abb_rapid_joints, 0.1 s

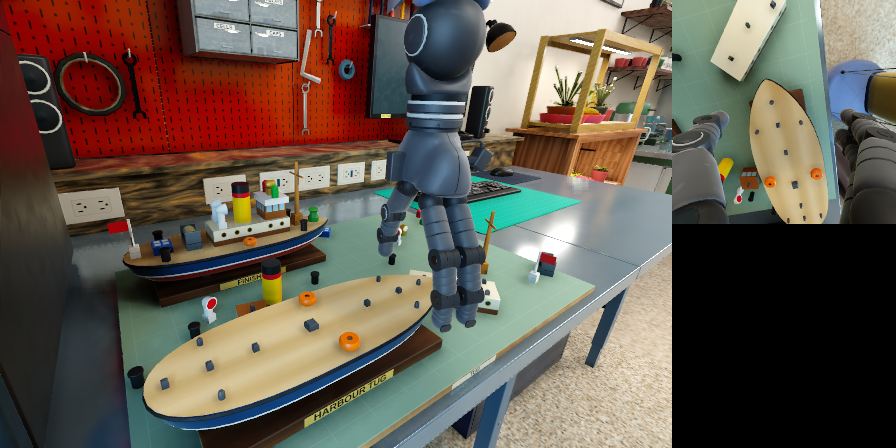R joints 113 41 -119 130 -69 5 6, 579 -192 967, 0 0 -100, -98 18 0, 148, tips 0 -86 177, 15 85 179, -15 85 178. Torso joints 717. Camera 300 76 1174, 82 -44 -36, -47 -88 3
MoveAbsJ [113.0,40.9,-119.3,130.1,-68.8,4.6,6.3], vmax, fine, tool0;
g_MoveTo 148.1;
Set_thumb [0.0,-85.8,177.2];
Set_index [15.2,84.9,178.6];
Set_middle [-15.2,84.6,178.3];
Set_torso [716.7];

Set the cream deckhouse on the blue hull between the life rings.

MoveAbsJ [113.9,43.5,-121.6,128.8,-68.8,4.2,-18.0], vmax, fine, tool0;
g_MoveTo 150.7;
Set_thumb [0.0,-87.1,176.4];
Set_index [15.2,86.1,177.8];
Set_middle [-15.2,85.8,177.5];
Set_torso [715.6];
